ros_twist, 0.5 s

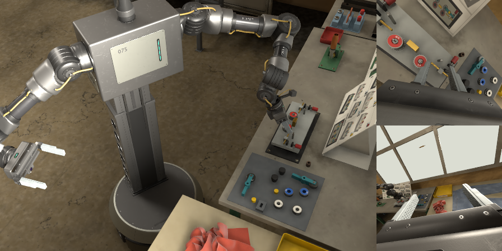R 453 -440 463, 70 71 -7, 71 -70 -5, 110. L 450 488 113, 37 34 -86, 85 -49 18, 45. Camera 1327 -416 1435, -61 30 -73, 49 87 -5

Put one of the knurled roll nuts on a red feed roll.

right_twist: {linear: {x: 0.000, y: 0.000, z: 0.000}, angular: {x: 0.00, y: 0.00, z: 0.00}}
right_gripper: {position: 0.110}
left_twist: {linear: {x: 0.127, y: -0.114, z: -0.024}, angular: {x: -0.69, y: 0.06, z: 1.23}}
left_gripper: {position: 0.045}
